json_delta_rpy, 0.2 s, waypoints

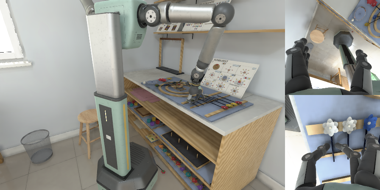R 252 -464 835, 19 7 -98, 86 -49 14, 12, tips 0 -16 145, 23 88 140, 0 14 147, -23 89 139. L 410 329 1315, 0 0 -100, 0 -100 0, 126, tips 0 76 145, 23 -74 147, 0 -74 147, -23 -74 147. Base. Camera -782 -694 1308, 77 50 -38, 54 -84 -2

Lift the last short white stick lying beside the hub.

{"right": {"position": {"x": 0.8, "y": 0.5, "z": 5.2}, "rotation": {"roll": -0.2, "pitch": 0.4, "yaw": 0.1}, "grip": 0.11, "thumb": {"thumb_x": 0.0, "thumb_y": -0.7, "thumb_z": 0.1}, "index": {"index_x": 0.0, "index_y": 11.8, "index_z": -8.4}, "middle": {"middle_x": 0.0, "middle_y": 0.2, "middle_z": 0.2}, "ring": {"ring_x": 0.0, "ring_y": 10.7, "ring_z": -7.8}}, "left": {"position": {"x": -0.4, "y": 0.3, "z": 0.1}, "rotation": {"roll": 0.0, "pitch": -0.1, "yaw": 0.0}}}
